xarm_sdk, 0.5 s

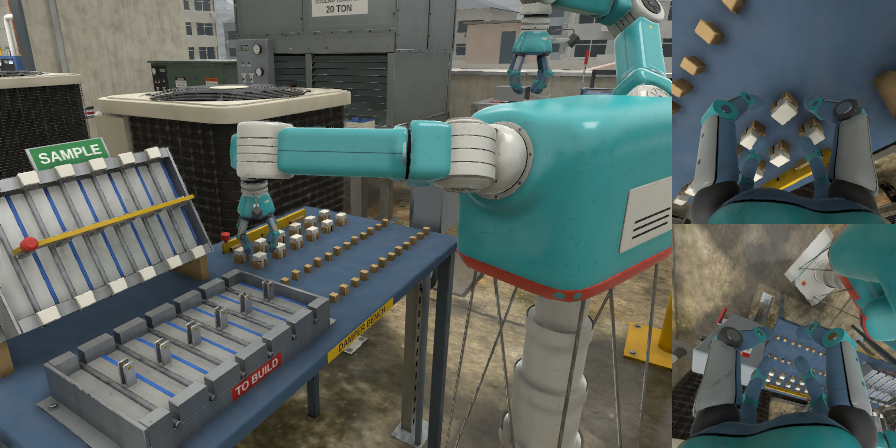R 270 -197 396, 1 0 -100, 0 100 0, 40, tips 0 -27 123, 26 0 123, 0 26 123, -26 0 123. L 530 405 58, 0 0 -100, -36 93 0, 59, tips 0 37 123, 37 0 123, 0 -36 123, -36 0 123. Base. Camera -448 859 488, 77 -54 -34, -57 -82 -1
right.set_servo_cartesian([270.5, -196.9, 396.3, 179.8, 0.3, 179.9])
right.set_gripper_position(268)
right.move_thumb(0.0, -26.7, 123.1)
right.move_index(26.4, 0.0, 123.0)
right.move_middle(0.0, 26.4, 122.9)
right.move_ring(-26.4, 0.0, 122.9)
left.set_servo_cartesian([529.7, 404.9, 58.4, -179.8, 0.1, -158.9])
left.set_gripper_position(401)
left.move_thumb(0.0, 36.5, 123.2)
left.move_index(36.5, 0.0, 123.2)
left.move_middle(0.0, -36.3, 123.0)
left.move_ring(-36.4, 0.0, 123.2)
base.move(0.0, 0.0, 0.0)

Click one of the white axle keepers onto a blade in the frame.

right.set_servo_cartesian([270.3, -197.3, 396.1, 179.8, 0.3, 179.9])
right.set_gripper_position(271)
right.move_thumb(0.0, -26.9, 123.5)
right.move_index(26.8, 0.0, 123.0)
right.move_middle(0.0, 26.8, 123.0)
right.move_ring(-26.8, 0.0, 123.0)
left.set_servo_cartesian([529.6, 404.8, 49.5, -179.7, 0.2, -158.9])
left.move_thumb(0.0, 36.7, 122.7)
left.move_index(36.4, 0.0, 123.3)
left.move_middle(0.0, -36.2, 123.1)
left.move_ring(-36.7, 0.0, 123.3)
